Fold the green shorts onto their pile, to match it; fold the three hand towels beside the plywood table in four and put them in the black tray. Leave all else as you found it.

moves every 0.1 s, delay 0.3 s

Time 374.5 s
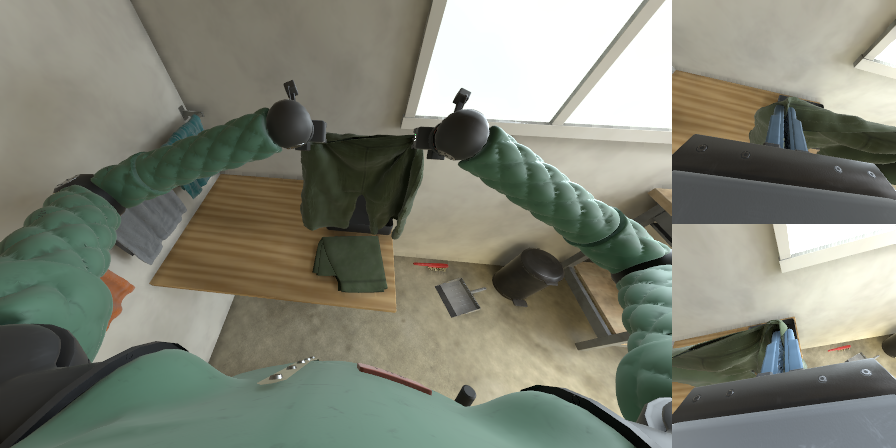C552 R563593392506557582600501492004e665610298 L484593399508557581600500491004e360598336 E506552

R501499499 Le520538493
Le523539492
Le524538491
Le526538490
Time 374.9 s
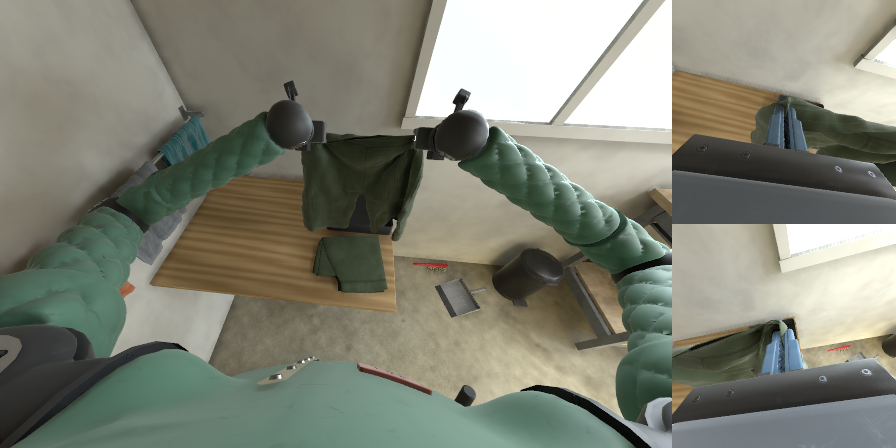C552 R563593392506557582600501492004e665610298 L484593399508557581600499490004e367613333 E506552

Le528537490
Le529536489
Le531535489
Le532534488
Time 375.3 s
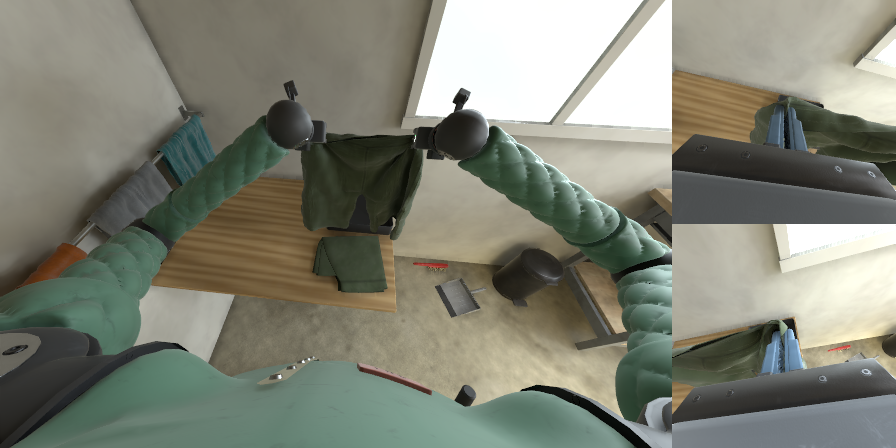C552 R563593392506557582600501492004e665610299 L484593399508557582600499490004e379632329 E506552

Le534533488
Le536532487
Le537530487
Le538528486
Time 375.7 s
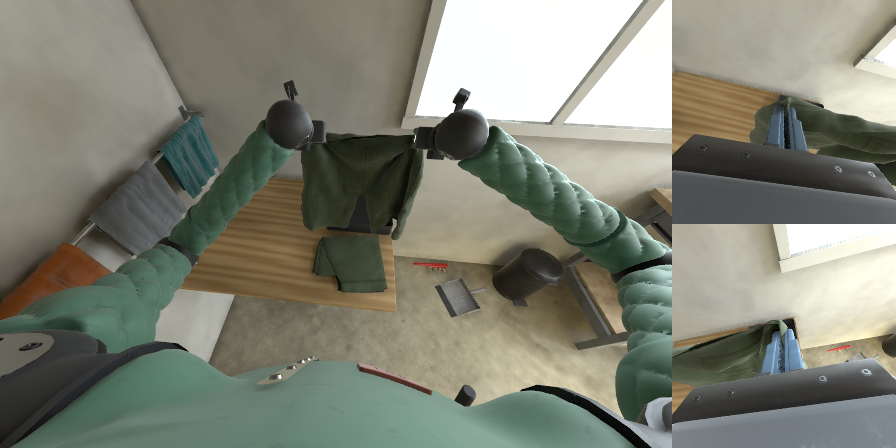C552 R563593392506557582600501492004e665610299 L484593399508557581600499490004e392646324 E506552

Le528519489
hold
hold
hold
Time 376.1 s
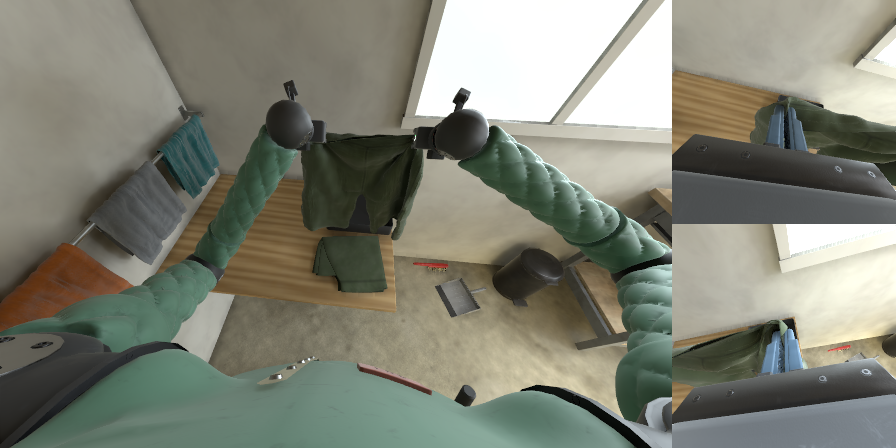C552 R563593392506557582600501492004e665610299 L484593399508557581600499490004e406657319 E506552

hold
hold
hold
hold
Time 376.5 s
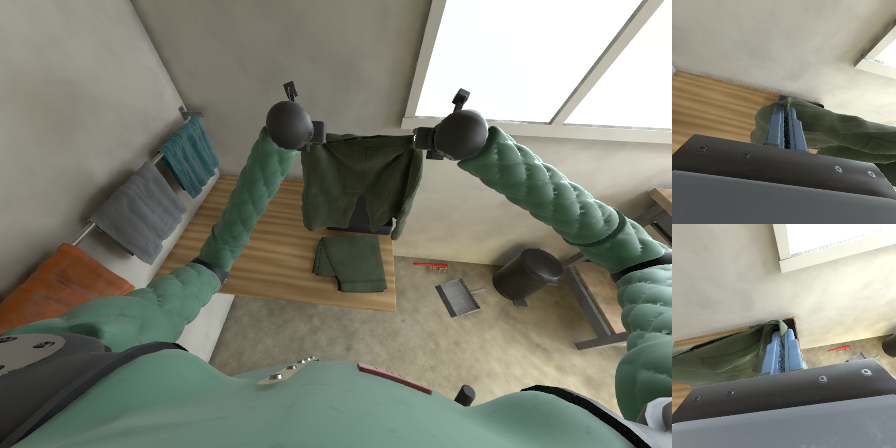C552 R563593392506557582600501492004e665610299 L483593400508557582600500491004e406657319 E506552

B497503500
B490510500
B481520500
B474528499
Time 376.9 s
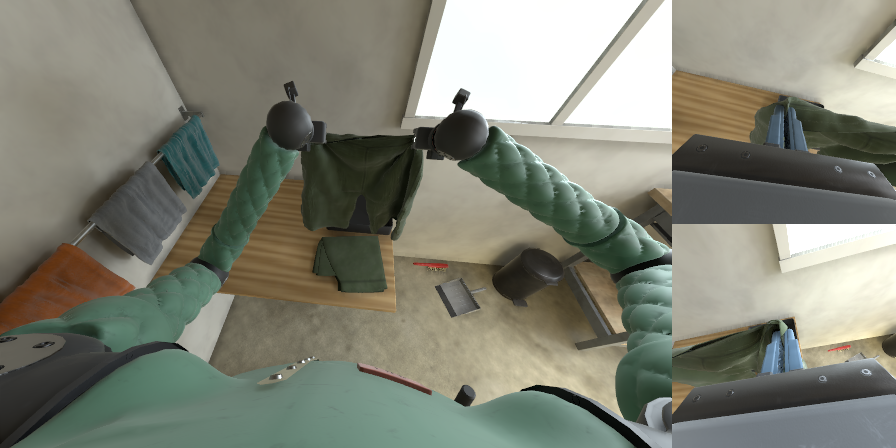C552 R563594392506557582600501492004e665610299 L483593400508557582600500491004e406657319 E506552

B467535499
B461540500
B457545500
B455548499
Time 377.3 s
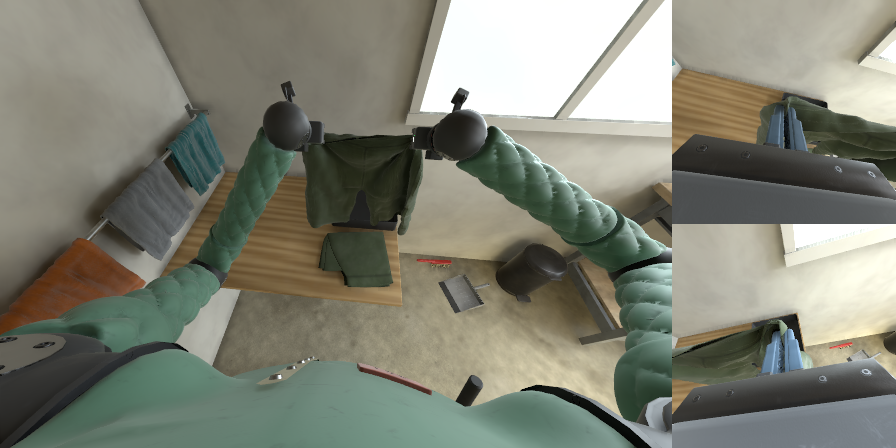C552 R561593391506557582600501492004e662610298 L482593398508557582600500491004e403657317 E506552

B454548499
B455547499
B457544500
B463538500
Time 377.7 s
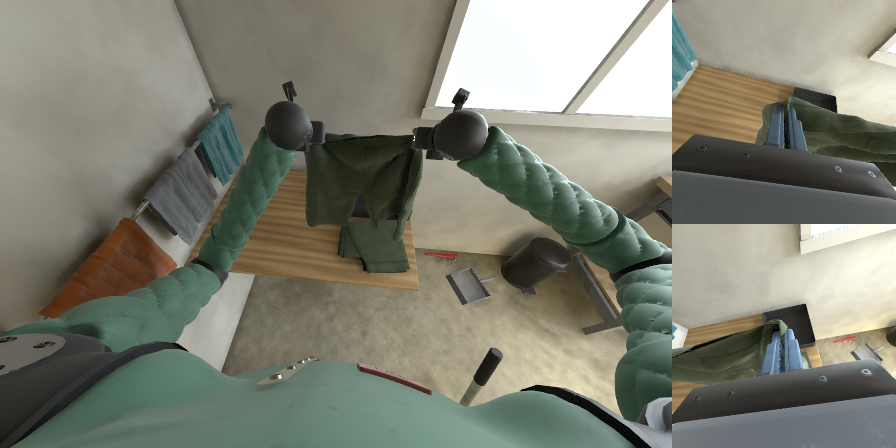C552 R563593392506557582600501492004e665610299 L483593399508557582600499491004e406657319 E506552

B468534500
B476525499
B483518500
B493508500
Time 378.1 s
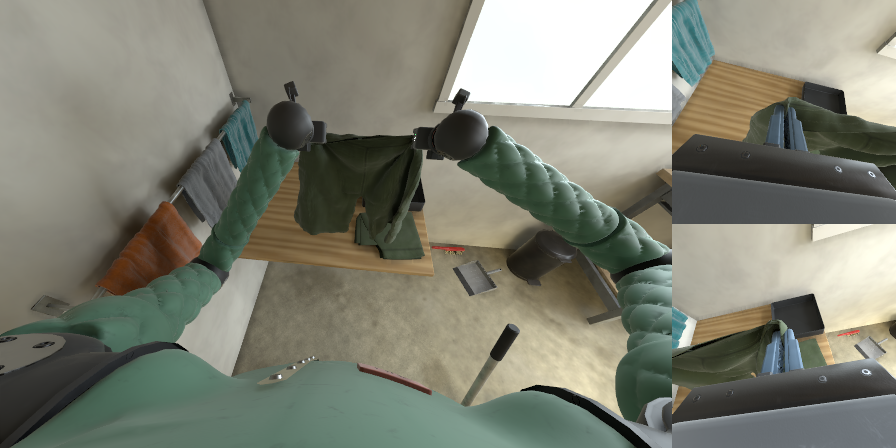C552 R564593393506557582600500492004e666610300 L484593400508557582600499491004e408657320 E506552

hold
hold
hold
hold
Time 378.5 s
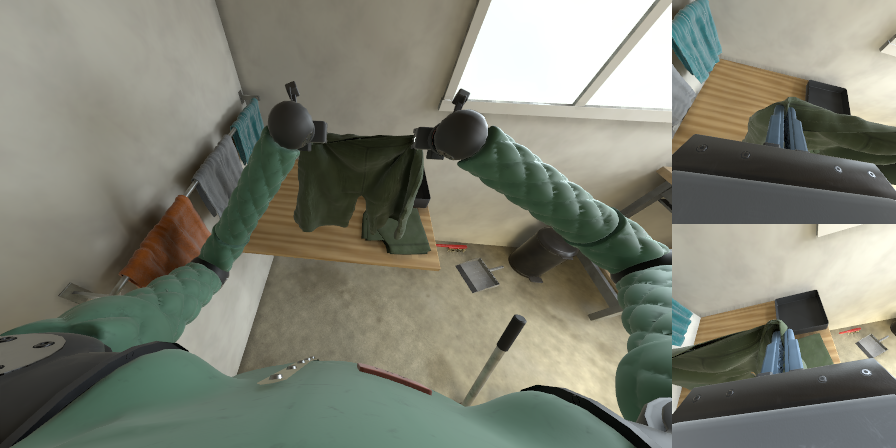C552 R564593393506557582600500492004e666610300 L484594401508557582600499491004e408657320 E506552

hold
hold
hold
hold
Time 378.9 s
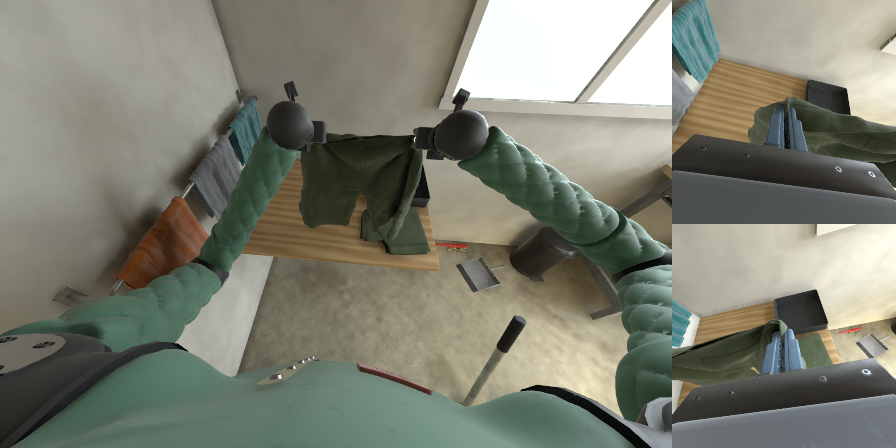C552 R563594392506557582600501492004e664610298 L483593399508557582600500491004e405657318 E506552

hold
R500499499500500500500 L500499499500500500500
hold
hold
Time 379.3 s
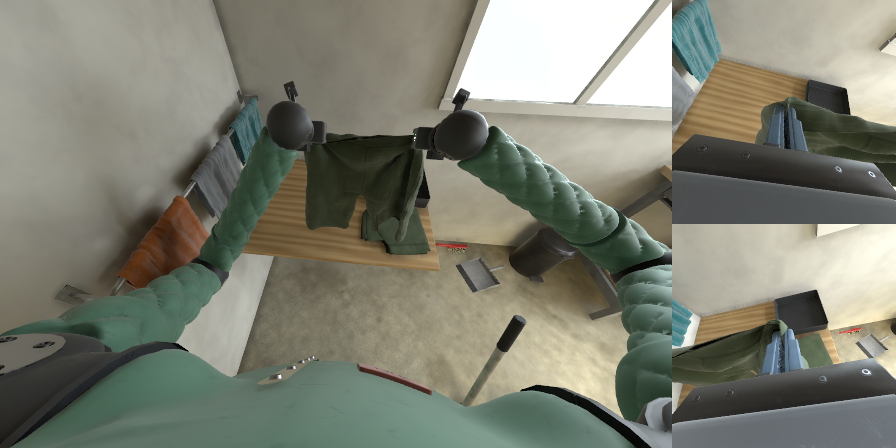C552 R563593392506557582600501492004e665610299 L484593400508557582600500491004e406657319 E506552

hold
L497499499
hold
hold
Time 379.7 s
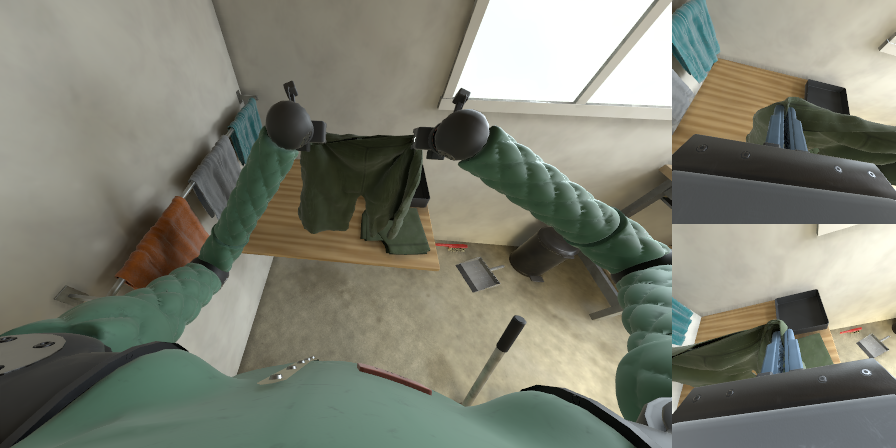C552 R563593392505557582600501493004e665610299 L483593399508557582600499490004e406657319 E506552

hold
hold
hold
hold
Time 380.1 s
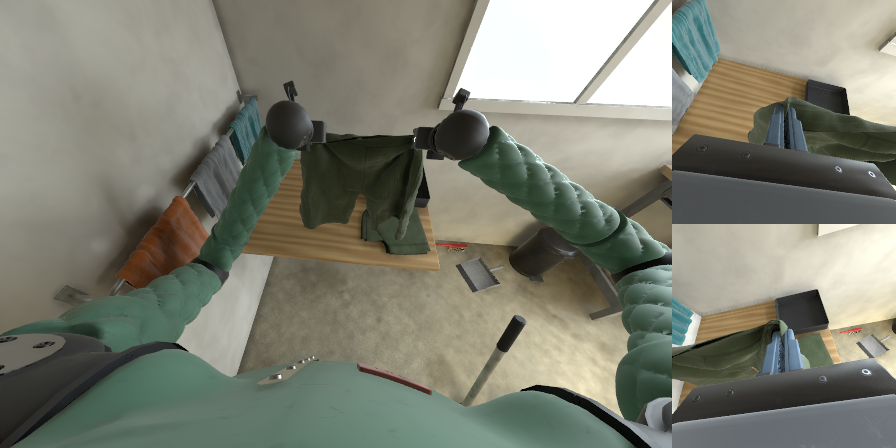C552 R563593392505557582600501493004e665610299 L484593400508557582600499490004e406657319 E506552

hold
hold
hold
hold
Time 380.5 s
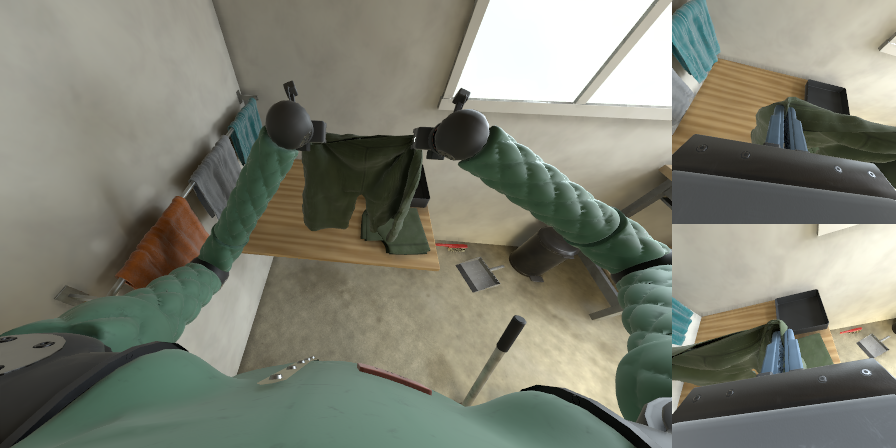C552 R563593392505557582600501493004e665610299 L483593400508557582600499490004e406657319 E506552

hold
hold
hold
hold
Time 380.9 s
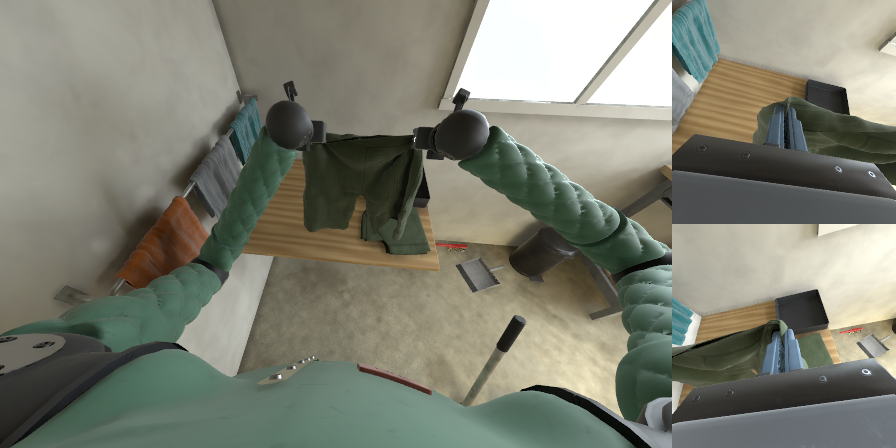C552 R563593392505557582600501493004e665610299 L483593400508557582600499490004e406657319 E506552

hold
hold
hold
hold
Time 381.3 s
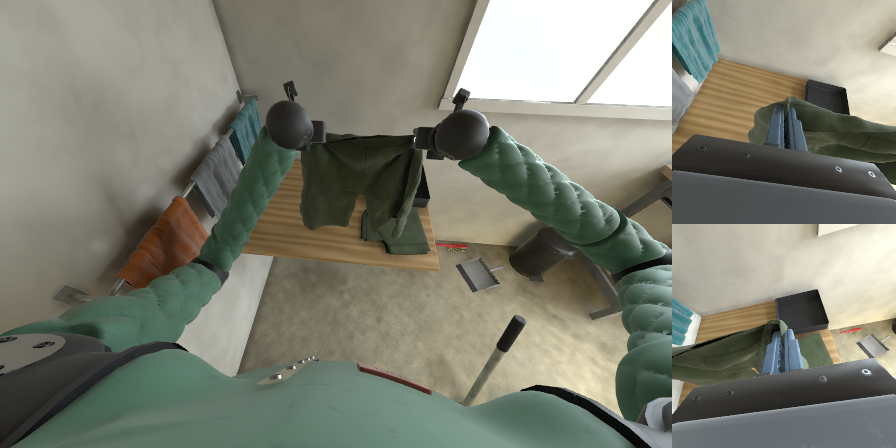C552 R563593392505557582600501493004e665610299 L483593400508557582600499490004e406657319 E506552

hold
hold
hold
hold
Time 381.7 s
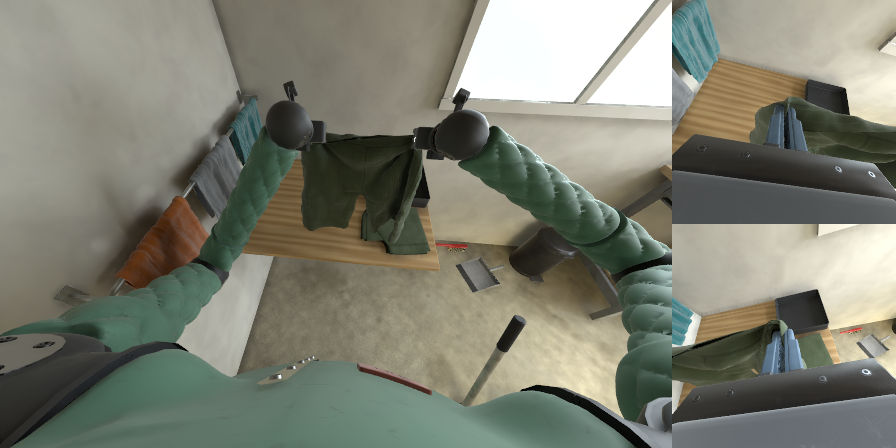C552 R563593392505557582600501493004e665610299 L483593400508557582600499490004e406657319 E506552

hold
hold
hold
hold
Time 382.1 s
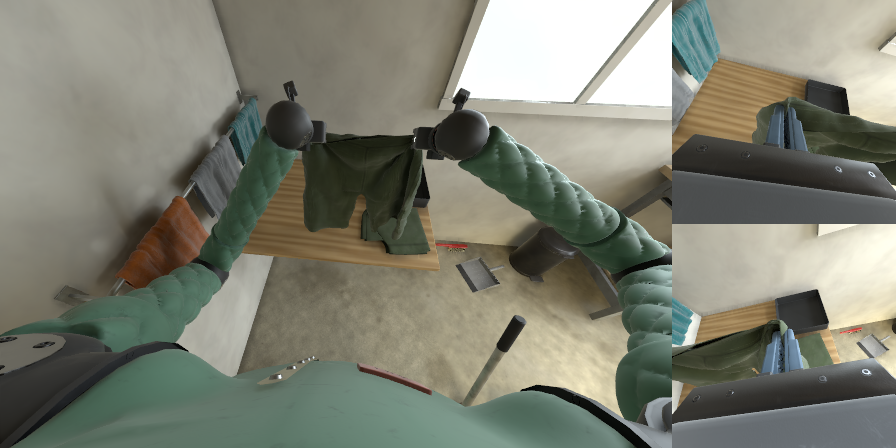C552 R563593392505557582600501493004e665610299 L483593400508557582600499490004e406657319 E506552

hold
hold
hold
hold
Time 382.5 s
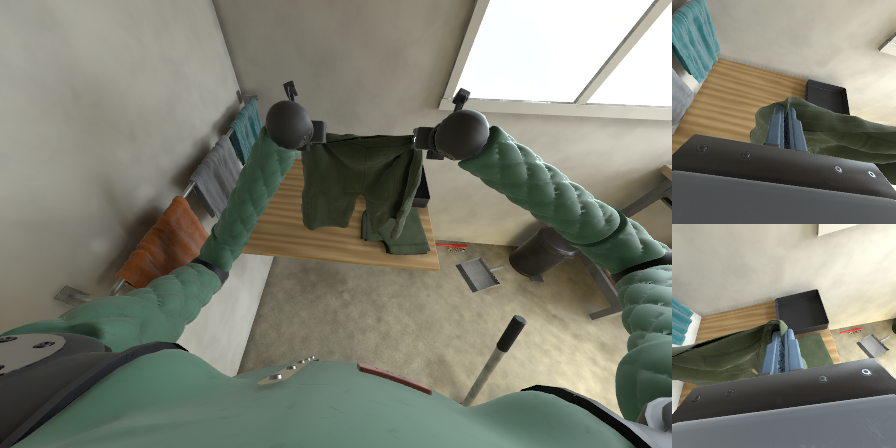C552 R563593392505557582600501493004e665610299 L483593400508557582600499490004e406657319 E506552

hold
hold
hold
hold
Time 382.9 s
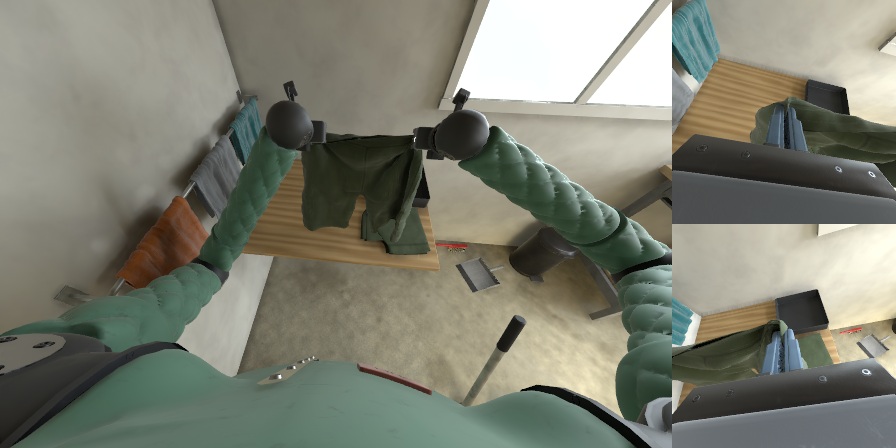C552 R563593392505557582600501493004e665610299 L483593400508557582600499490004e406657319 E506552

hold
hold
hold
hold
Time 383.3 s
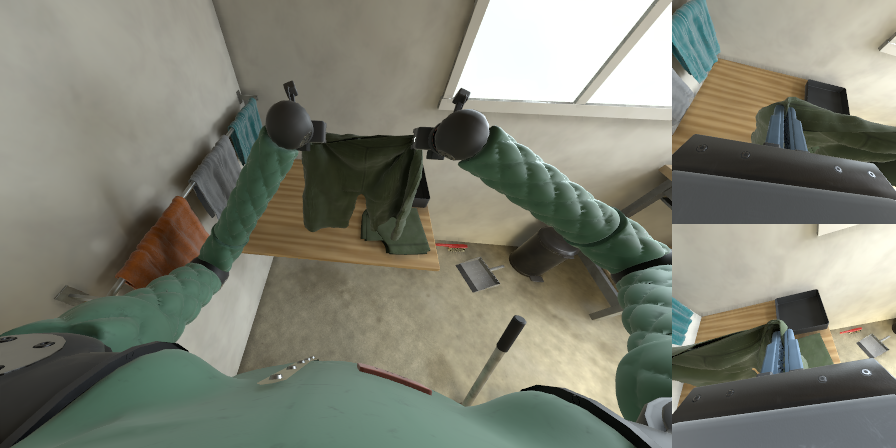C552 R563593392505557582600501493004e665610299 L483593400508557582600499490004e406657319 E506552

hold
hold
hold
hold
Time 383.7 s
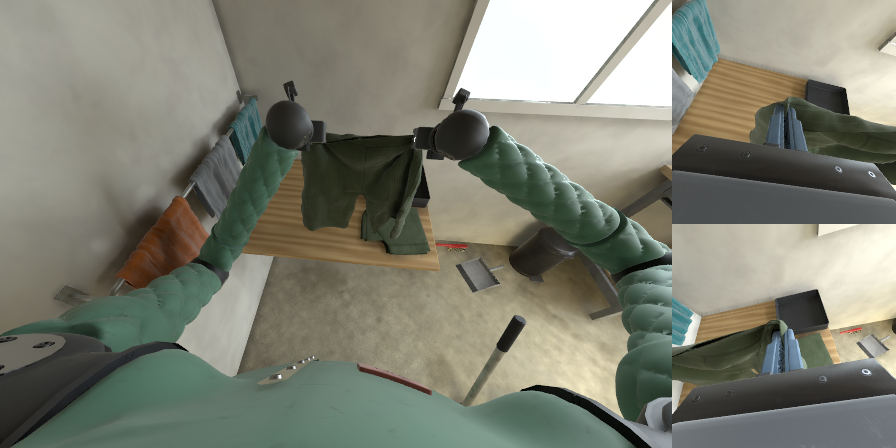C552 R563593392505557582600501493004e665610299 L483593400508557582600499490004e406657319 E506552

hold
hold
hold
hold
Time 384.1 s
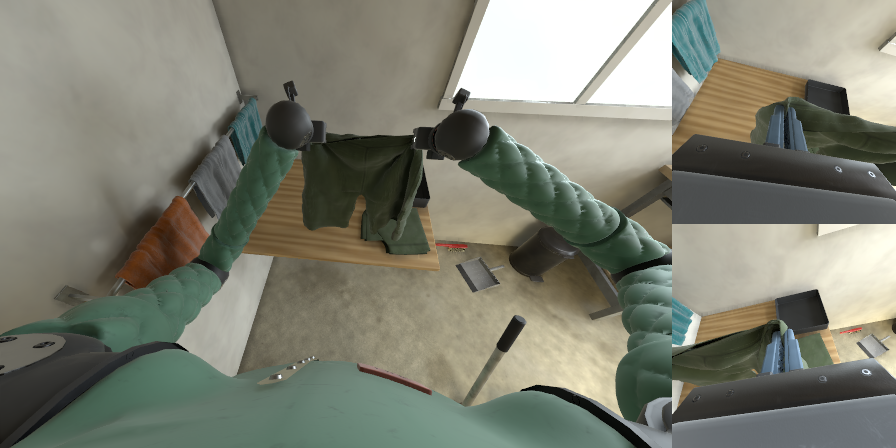C552 R563593392505557582600501493004e665610299 L483593400508557582600499490004e406657319 E506552

hold
hold
hold
hold
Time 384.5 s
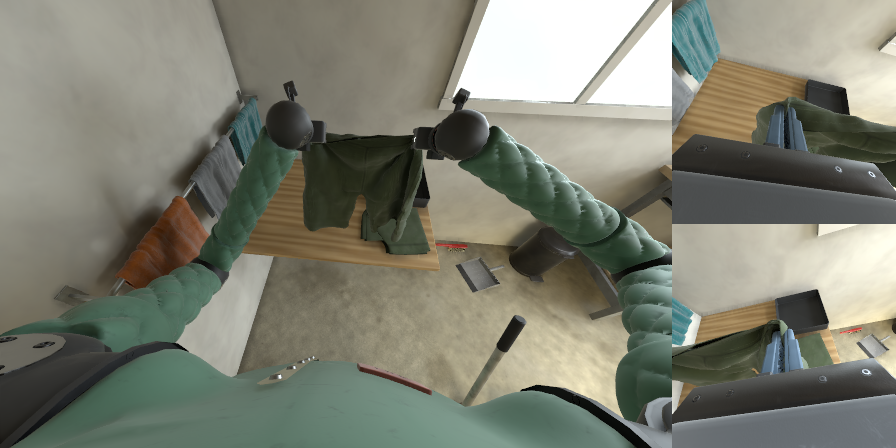C552 R563593392505557582600501493004e665610299 L483593400508557582600499490004e406657319 E506552

hold
Le504502499
Le517510494
Le529516490
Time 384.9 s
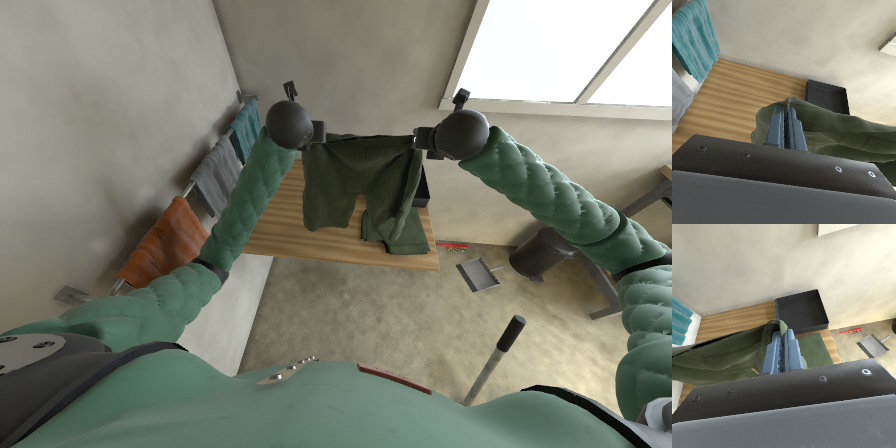C552 R563593392505557582600501493004e665610299 L483593400508557582600499490004e406657319 E506552

Le535519488
Le536517488
Le537516487
Le538514487
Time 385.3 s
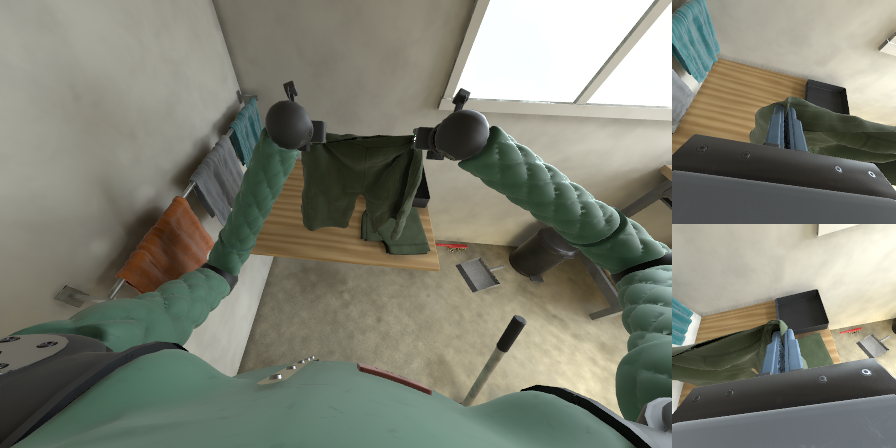C552 R563593392505557582600501493004e665610298 L484593400509557581600499490004e413661317 E506552

Le538513487
Le538511487
Le537509488
hold
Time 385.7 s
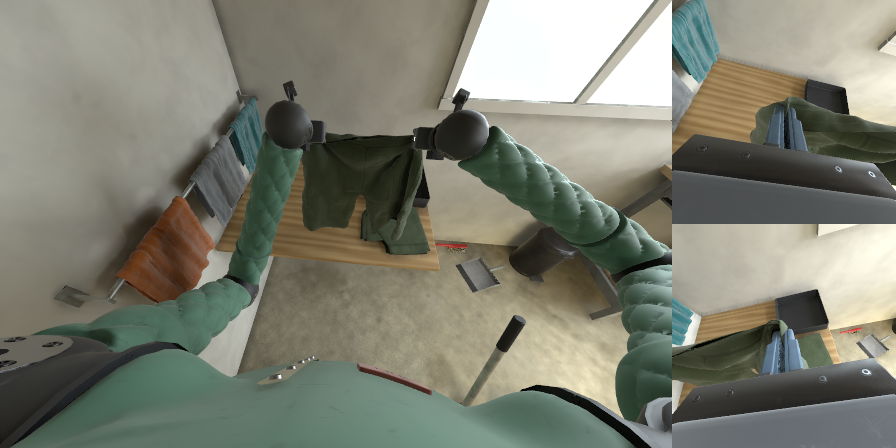C552 R563593392505557582600501493004e664610299 L483593400509557581599499490004e431669310 E506552

Le510502498
hold
hold
hold
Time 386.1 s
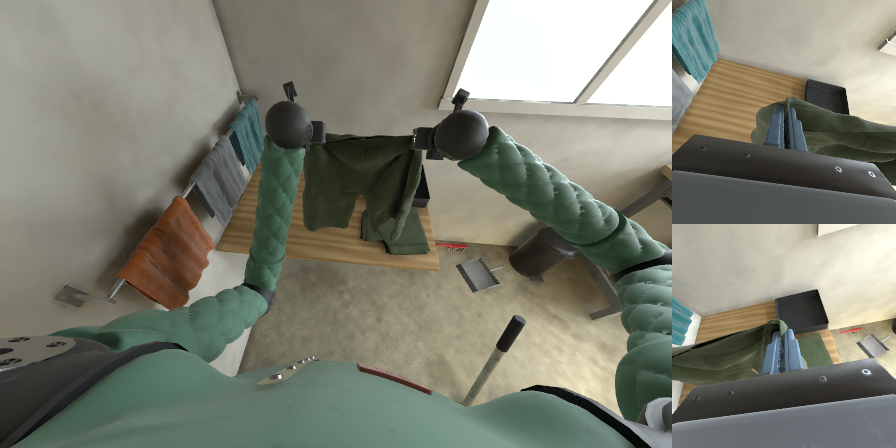C552 R562593392505557582600501493004e664610299 L483593400509557582600499490004e441672307 E506552

hold
hold
hold
hold
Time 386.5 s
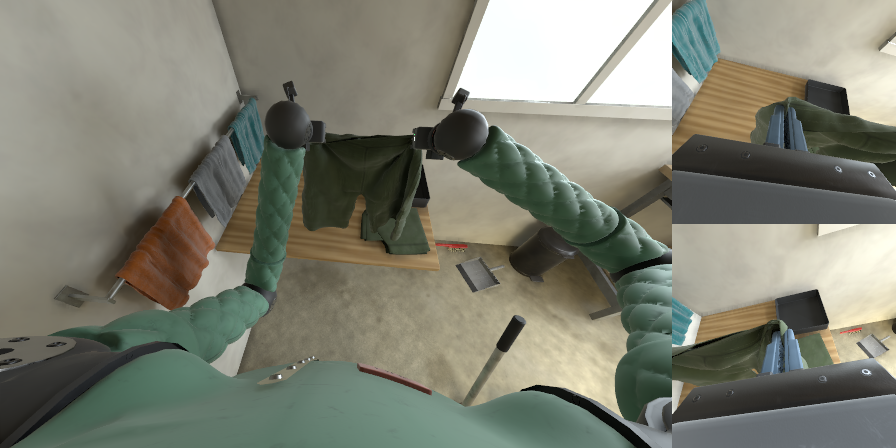C552 R562593392505557582600501493004e664610299 L483593400508557582600499490004e442672307 E506552

hold
B496500500
B486499500
B472497501
B458495501
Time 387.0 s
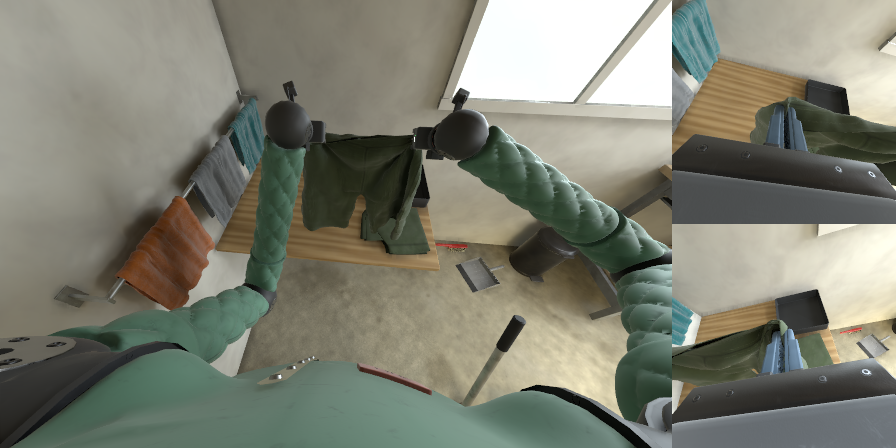C552 R562594392505557582600501493004e664610298 L483593400508557581600499490004e441672306 E506552

B447493502
B441493502
B441493502
B444494500
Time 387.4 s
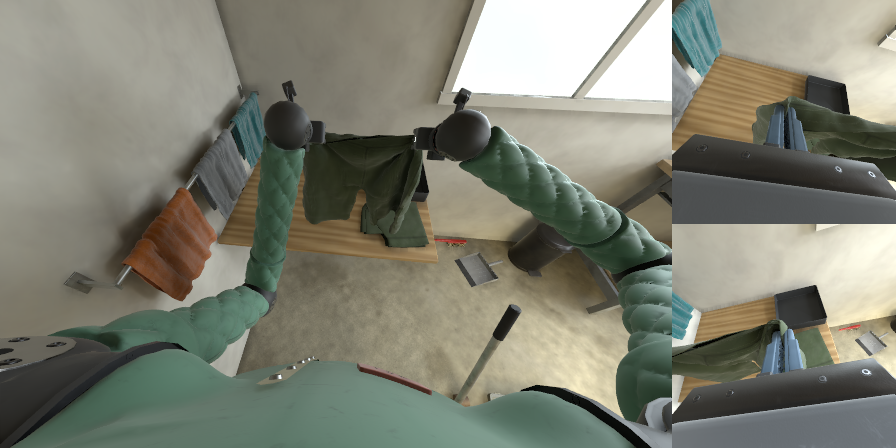C552 R562594389505558582600501493004e664610298 L483594397508558581600499490004e441671306 E506552

B452495500
B465496500
B479497501
hold
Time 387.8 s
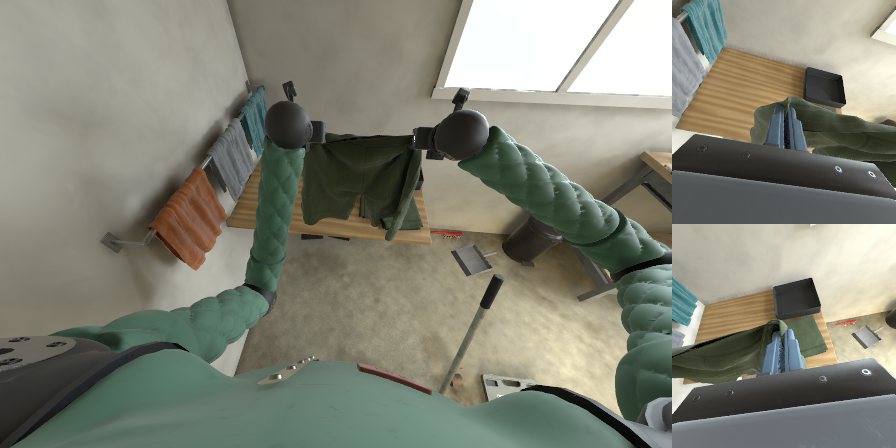C552 R562592393505557582600501493004e664610304 L483592400508557582600499490004e441672312 E506552

hold
R499499500
hold
hold
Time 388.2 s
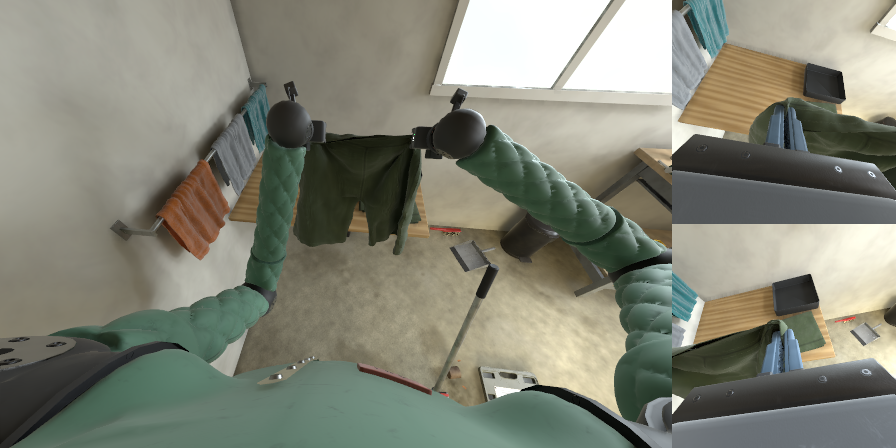C552 R562594394505557582600501493004e664611300 L483594402508557581600499490004e441672308 E506552

hold
hold
hold
hold
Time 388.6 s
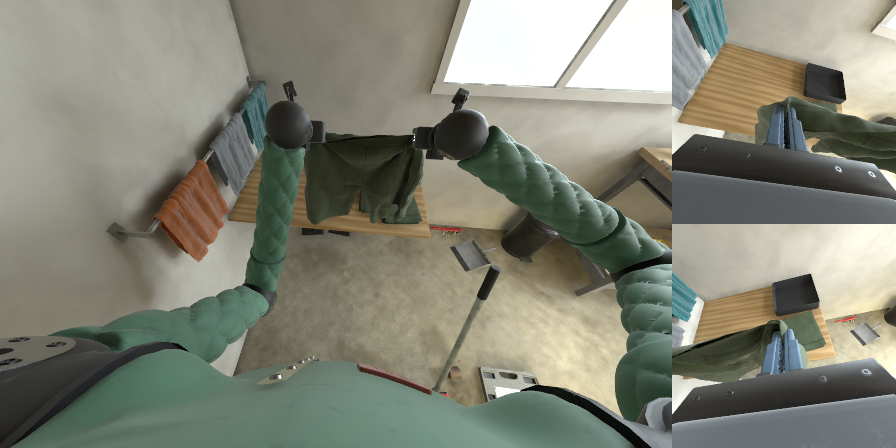C552 R562593392505557582600501493004e664610298 L483593399508557582600499490004e442672306 E506552

R498499500500500500500 L498500500500500500500
hold
hold
R500498498
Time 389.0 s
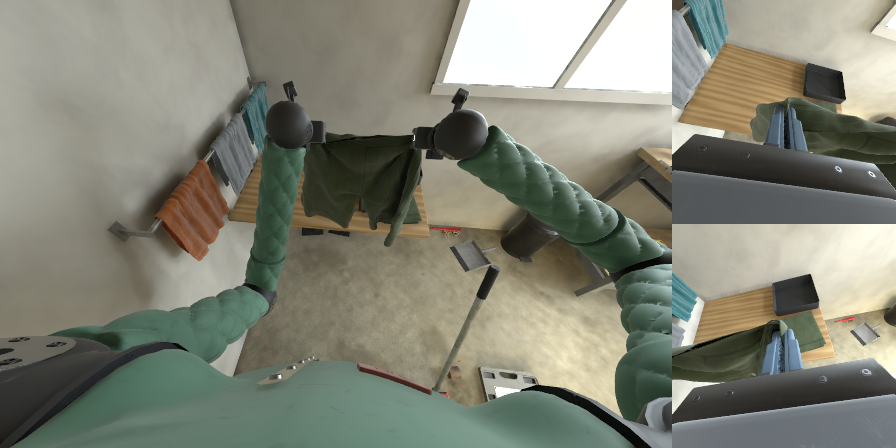C552 R562593392505557582600501494004e664610299 L483593400509557582600499490004e441672307 E506552

R496499499500501499500 L495498499
R489500501500500498500 L488499500
R483501503499500498500 L481501502499499500500
R480502503499500498500 L478503502
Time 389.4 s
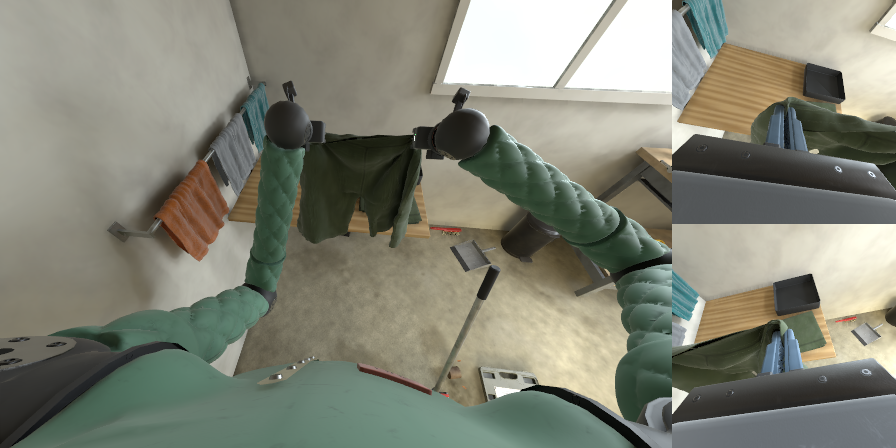C552 R562593392504557582600501494004e664610299 L483593399509557582599499490004e442672307 E506552

R478503502499499497500 L476503502499500501500
R476504502499499497500 L475503502499500501500
R476504502498499497500 L475504501499499501500
R475506502498499496500e481502520 L473506501498499501500
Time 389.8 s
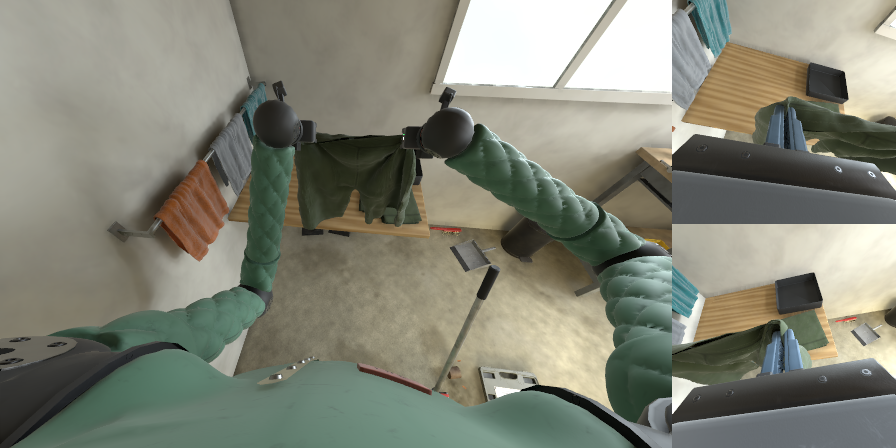C552 R554594393505558581600498496004e657612306 L475594400509558581599499490004e437672306 E506552

R474507502498499496500 L472507502
R473508503498499496500 L471509503498499500500
R473510503498498496500 L471511502
R473511503498498496500 L471511502498499501500
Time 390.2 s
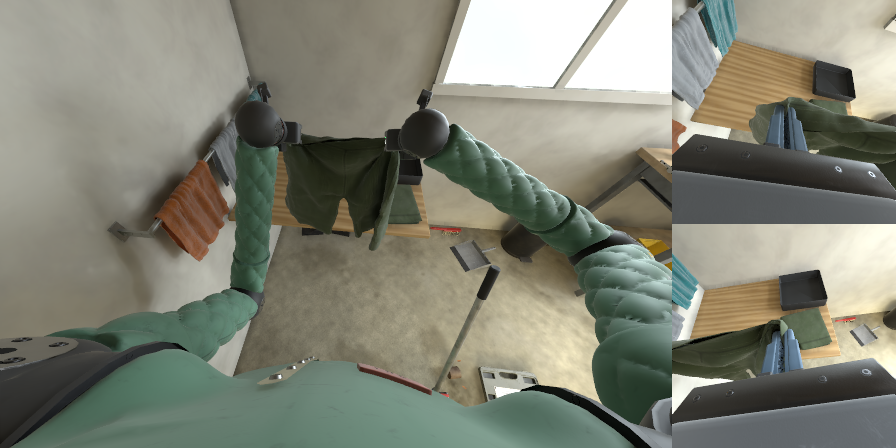C552 R544597394505560580600493498004e650613314 L465597402508560579600499490004e431673304 E506552

R474512502498498496500 L472512502
R474514501498498496500e479504515 L472513502498499501500
R475515501497498496500 L473515501497499501500
R476516501496498495500 L474516501497499501500
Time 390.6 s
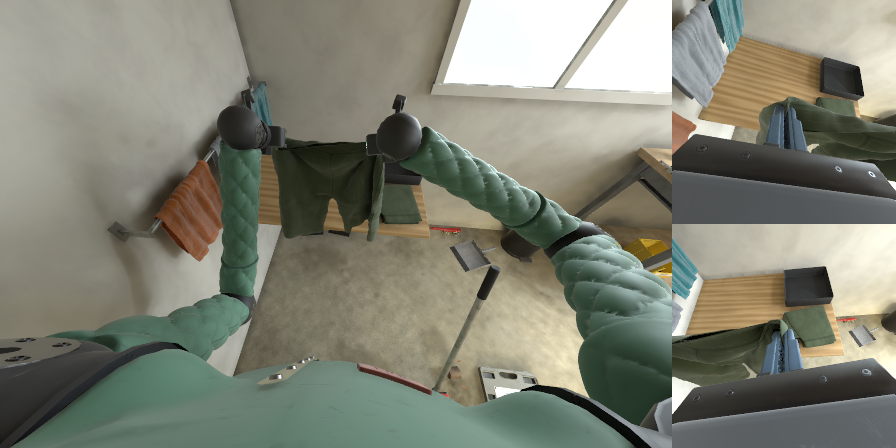C552 R535601396506562578599489501004e643615319 L455601403508562578600499491004e427674301 E506552

R476519501496497495500 L474519501496500501500
R475523500495496496500 L473522500495500501500
R475527500494496496500 L473526500495499501500
R476529500494496496500e481507508 L474530500495499501500
